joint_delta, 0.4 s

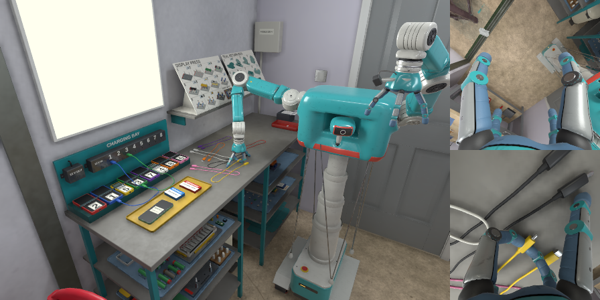R joints 42 108 -88 127 -103 44 137, 223 -496 -1, -3 0 -100, 22 98 0, 5, tips 0 -9 110, 90 0 114, 0 9 110, -94 0 110. L joints 127 35 -104 29 -52 114 -69, 538 219 487, 0 -1 -100, 0 -100 1, 126, tips 0 73 123, 73 0 123, 0 -73 123, -73 0 123. Torso joints 510. Base. Camera 1444 233 741, -75 -51 -42, -55 83 -2

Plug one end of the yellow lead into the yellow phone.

R502501501500507505493495t500510492i495500504m500484487r508500506 L500499500498500500500500m500500500 B500500500
